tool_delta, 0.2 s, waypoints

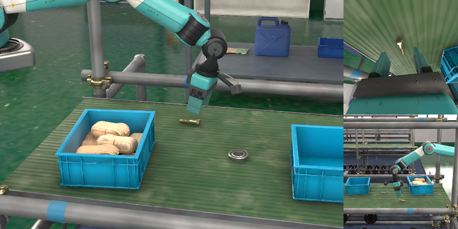R 66 631 1518, -22 97 9, -39 0 -92, 57. Camera 698, -1 40 92, 100 2 0

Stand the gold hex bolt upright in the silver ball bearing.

R503502498499492499501
